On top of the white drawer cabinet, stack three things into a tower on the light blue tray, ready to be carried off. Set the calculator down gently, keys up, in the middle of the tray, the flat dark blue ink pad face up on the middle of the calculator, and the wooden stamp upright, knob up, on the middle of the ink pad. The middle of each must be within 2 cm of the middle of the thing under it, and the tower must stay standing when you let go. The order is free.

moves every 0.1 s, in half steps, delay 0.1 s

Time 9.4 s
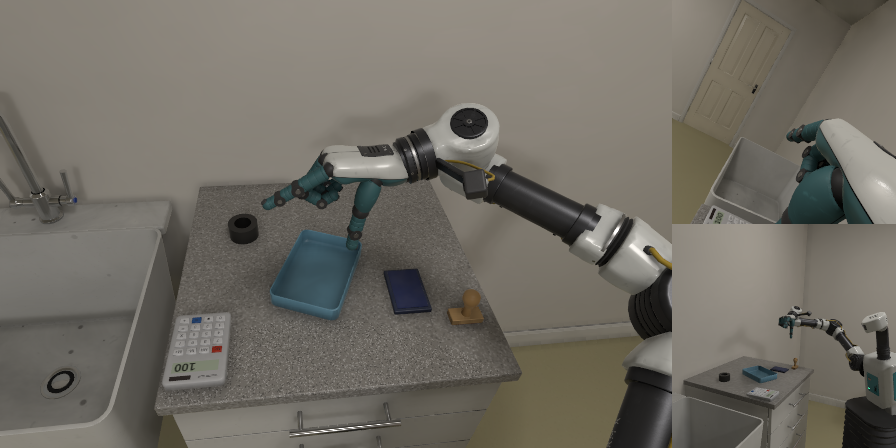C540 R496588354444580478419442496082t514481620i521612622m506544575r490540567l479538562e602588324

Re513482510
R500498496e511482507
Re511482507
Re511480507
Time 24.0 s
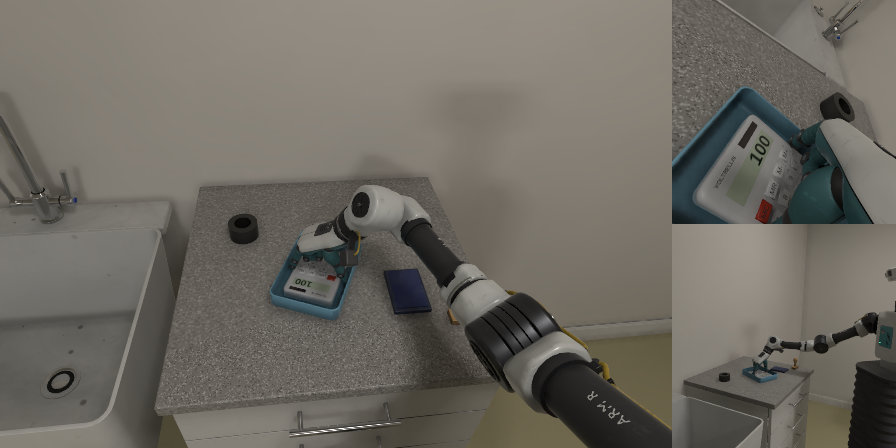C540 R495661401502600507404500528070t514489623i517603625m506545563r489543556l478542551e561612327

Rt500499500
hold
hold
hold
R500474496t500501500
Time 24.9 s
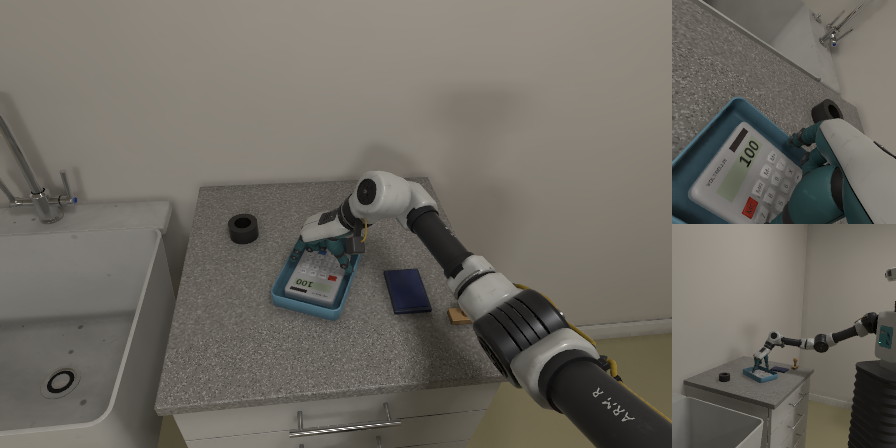C540 R500651400502600508403500524072t513488623i517606624m506545563r489543556l478542551e567611329

R611478479500472500500t501499500i499500500m500499507r501496504l501498505
R619492478500468500500i498500500m500498507r500499505l500499503
R619500478500468500500m500499507r500499503l501498503
R613506479500472500500t501500500m500500505r500501504l501498503
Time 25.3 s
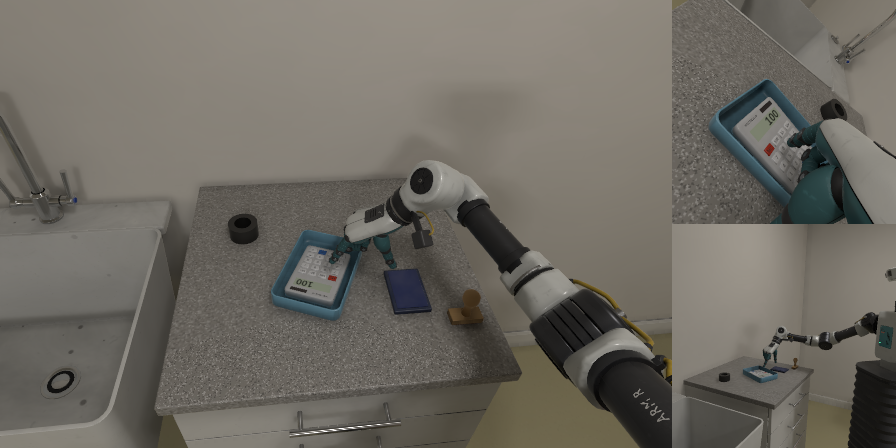C540 R524649396500600509400500503072t514488623i516606624m506543571r490541561l478540555e587610328

R603512480500474500500
R578520483500480500500r500501503l500500502
R552526488500488500500r500500502l500500501
R525518493500494500500l500500501
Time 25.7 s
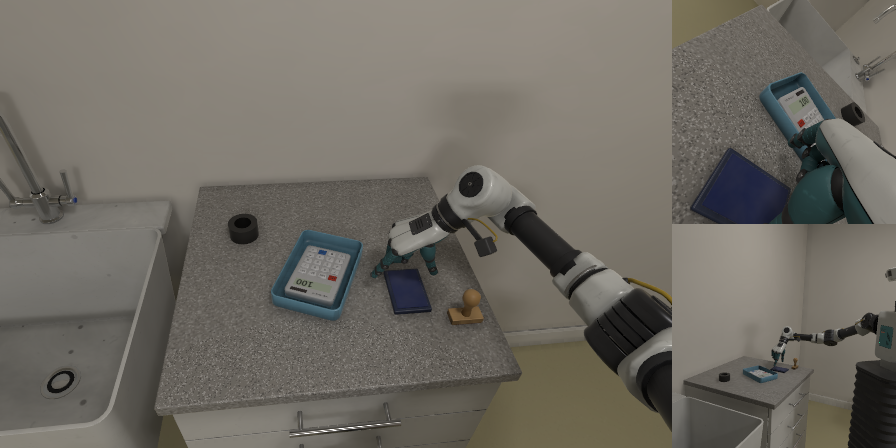C540 R540653393498600509401499489072t515488623i515606624m506543574r490541564l478538558e599607325

Rr500499501l500500501
Rr500499501
hold
Rl501501501
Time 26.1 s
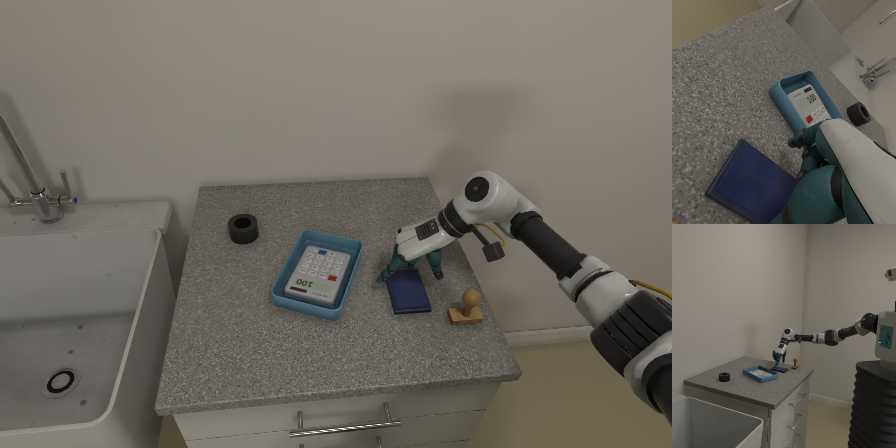C540 R541654393498600509401499488072t515488623i515606624m506543574r490540565l478538559e599607325

R500506496r500500501
R498522496500500498500
R498530498
R496528498
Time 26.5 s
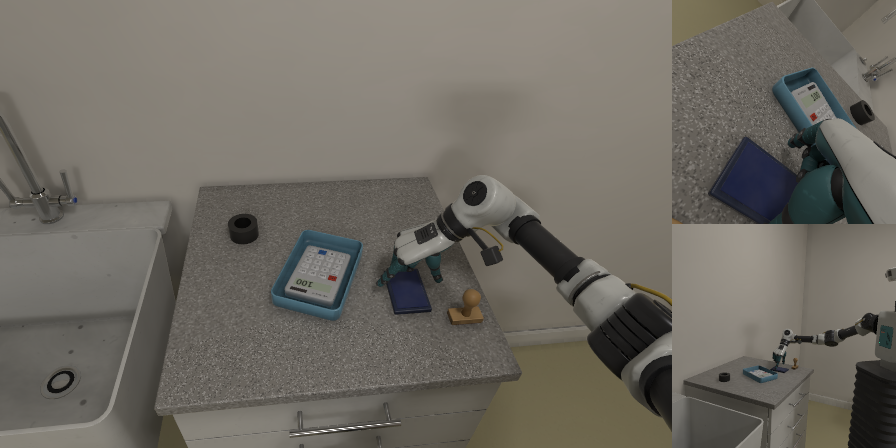C540 R541659393499600509401500488072t515488623i515606624m506543574r490540566l479539560e598609325

R498522496
R500514496
R500506496
hold
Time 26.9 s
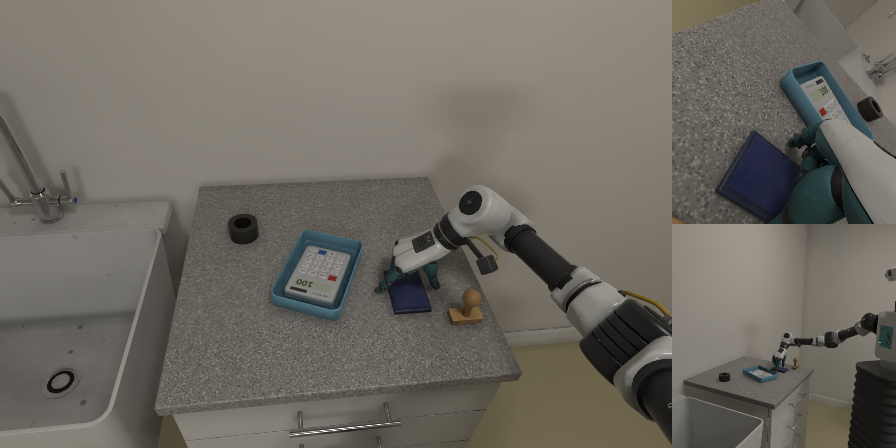C540 R541663393499600509401500488072t515488623i515606624m506543574r490540566l479539560e597610324

hold
hold
Rt500515502i500488502
hold
Rt500513501i500488501
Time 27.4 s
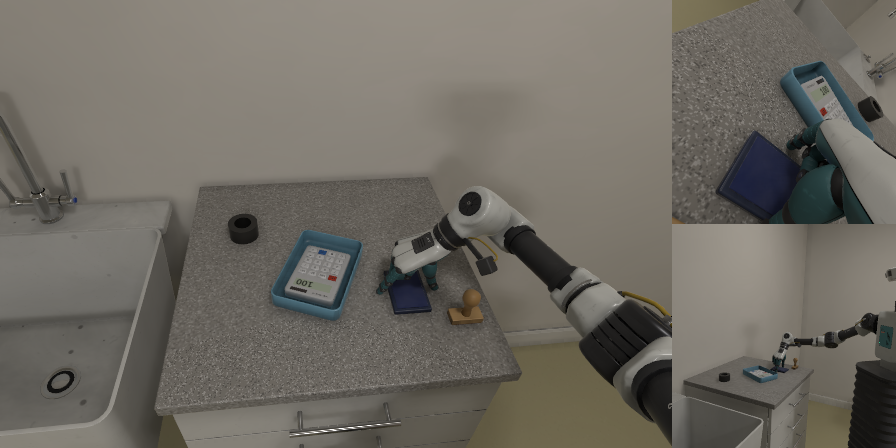C540 R541663393499600509401500488057t515498624i515596626m506543574r490540566l479539560e597611324

Ri500489500
Rt500492499i500489500
Rt500494499i500498500r500500499
Rt500509502i500494501m500500498r500500497l500500498
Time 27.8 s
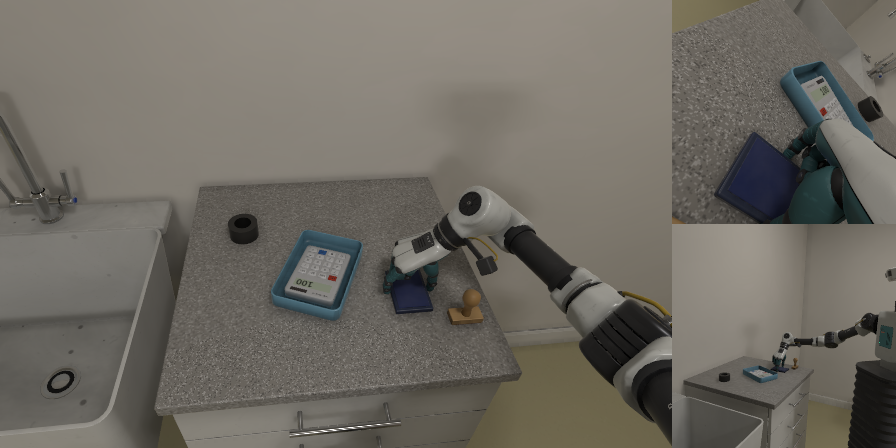C540 R541663393499600509401500488054t515496625i515586626m506543574r490540566l479539560e597610324

R500498498t501523501i501482499m500500497
Rt500522500i501479498m500500497r500500497l501500497
Rt500518500i501478498m500500497r500500497
Rm500500497r500500497l501500497
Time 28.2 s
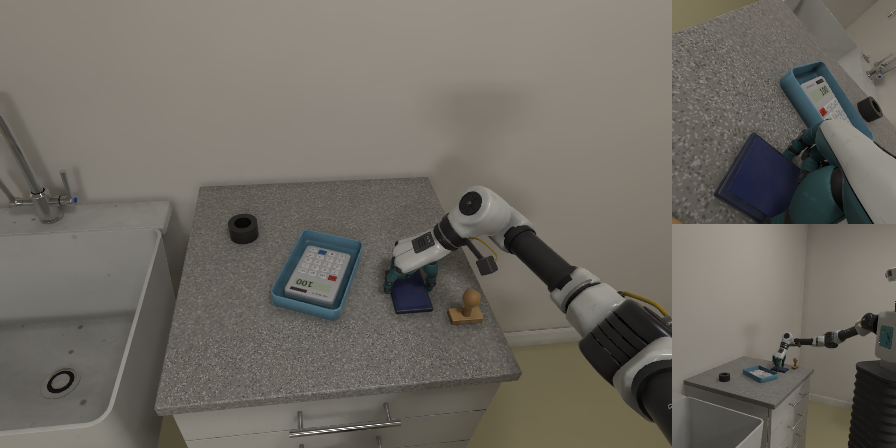C540 R541663393499600509401500488049t515501626i515586626m506544570r490540562l479539557e596611324

Rt501518500m500500497r500500497
Rm500500497r500500497l500500498
R500494498m500500497l500500498
R498478498m500500497r500501497l500500498
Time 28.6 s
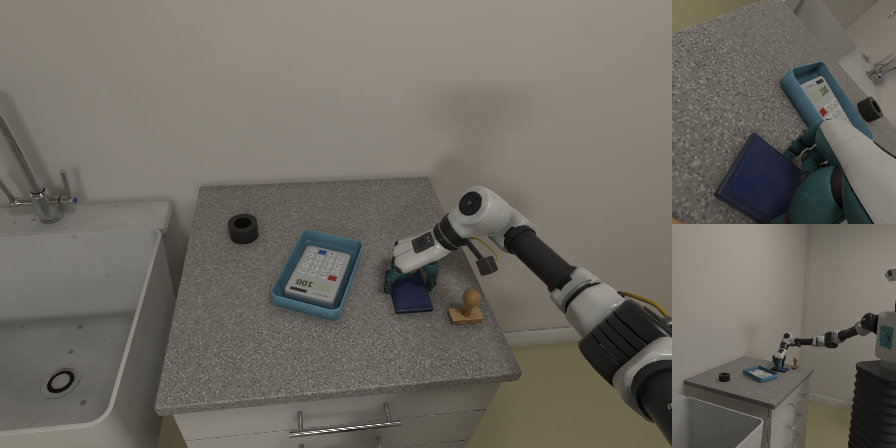C540 R541663393499600509401500488049t515501625i515585626m506544566r490540559l479539554e596610324

R492458499498502500500
R468442502498510500500t500519501i502480498m500501498l500501498
R439438507498518500500
R412450512498524500500i502481498m500501498r499501499
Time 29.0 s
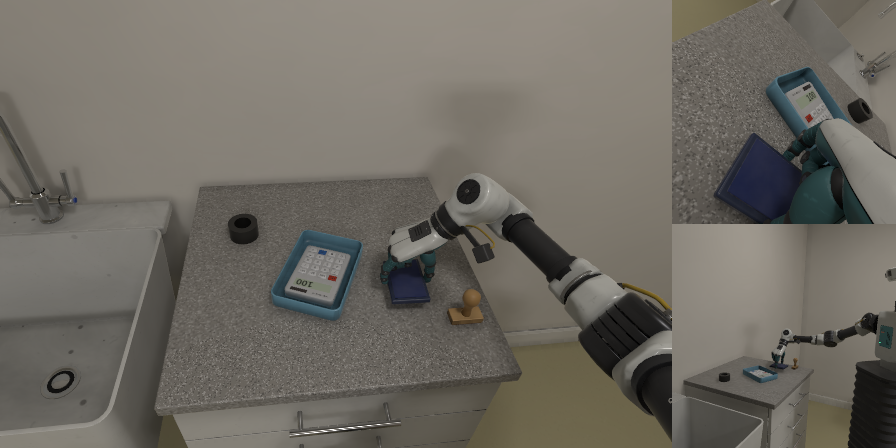C540 R535653394500600508400500494050t515500625i515584626m506544564r491541557l479540552e594608326

R395466516496528500500
R387480519496530500500r499501499l500501500
R389488517498528500500
R395494516498526502500
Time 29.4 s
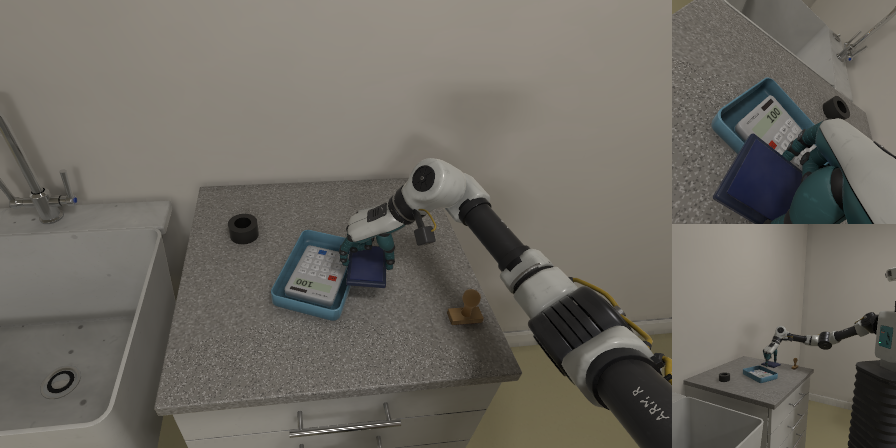C540 R513649398501600504401501514050t515500625i516584626m506545562r490542556l478541551e576610329

R404498515500524502500
R424504511500518500500
R447508506500512500500
R474506501
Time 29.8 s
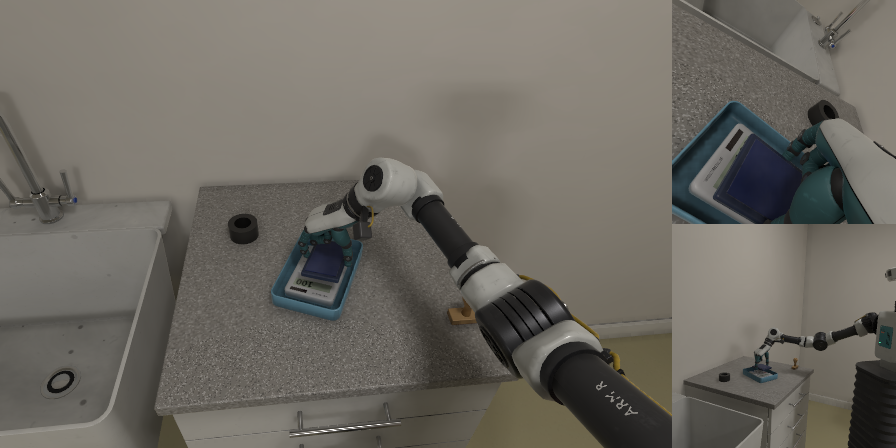C540 R497650401501600503404501527050t515500625i516584626m506545562r490542556l478541551e561608330

R492500497
hold
hold
hold
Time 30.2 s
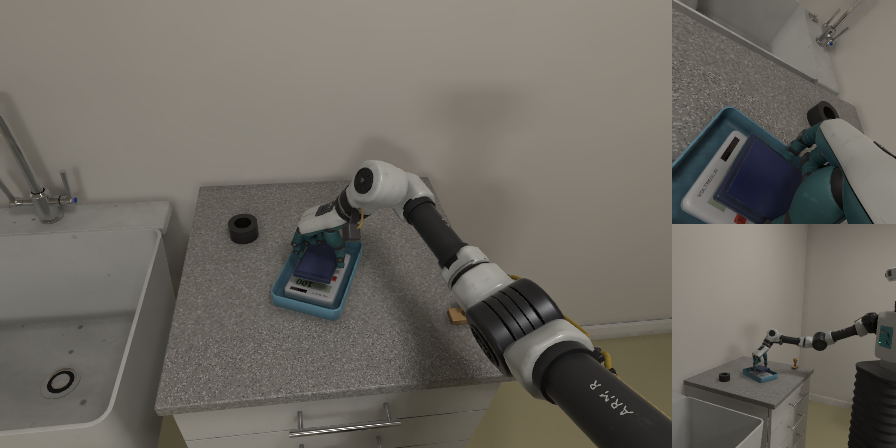C540 R496651401501600503404500528050t515500625i516584626m506545562r490542556l478541551e560608330

hold
R498510498
R498524498
R498528498
R498520498502500500500
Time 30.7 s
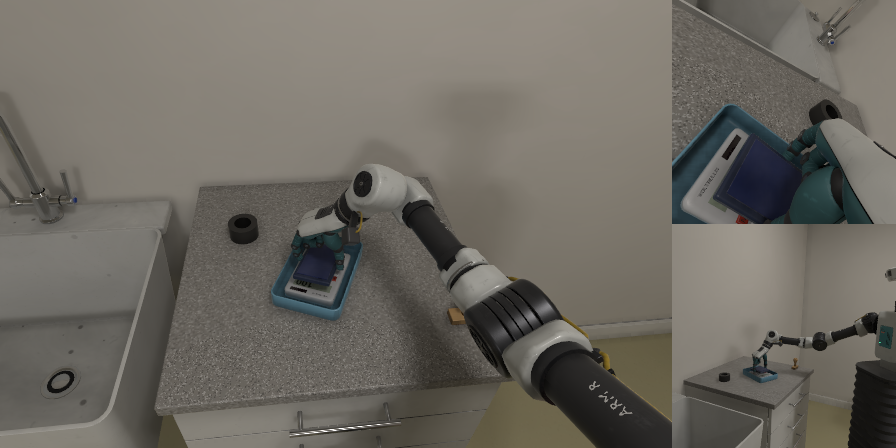C540 R495655401501600503404500528050t515500625i516584626m506545562r490542556l478541551e559608329

R498512496
R500508496
hold
hold
